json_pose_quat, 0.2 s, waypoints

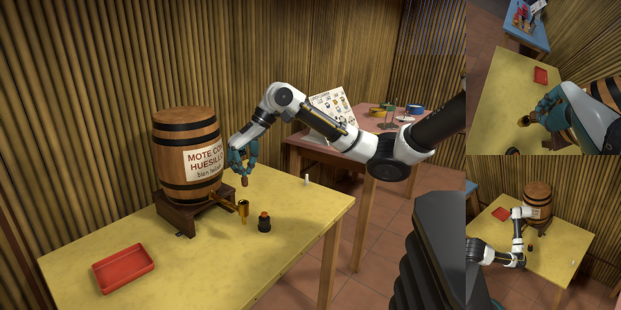R 495 -315 275, 0 0 -100, 83 56 0, 2, tips 15 36 124, 25 50 125, 6 56 126, -10 42 56, -22 41 51. Base. Camera 288 333 621, 32 -86 -40, -94 -33 -5
{"arm": {"position": [0.495, -0.315, 0.275], "rotation": [0.001, 0.467, 0.884, 0.000], "gripper": 0.002, "thumb": [0.015, 0.036, 0.124], "index": [0.025, 0.050, 0.125], "middle": [0.006, 0.056, 0.126], "ring": [-0.010, 0.042, 0.056], "little": [-0.022, 0.041, 0.051]}, "base": [0.000, 0.000, 0.000]}

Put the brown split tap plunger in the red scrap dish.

{"arm": {"position": [0.493, -0.312, 0.282], "rotation": [-0.001, 0.466, 0.885, 0.000], "gripper": 0.000, "thumb": [0.016, 0.044, 0.122], "index": [0.023, 0.047, 0.124], "middle": [0.006, 0.049, 0.123], "ring": [-0.011, 0.044, 0.056], "little": [-0.021, 0.041, 0.051]}}
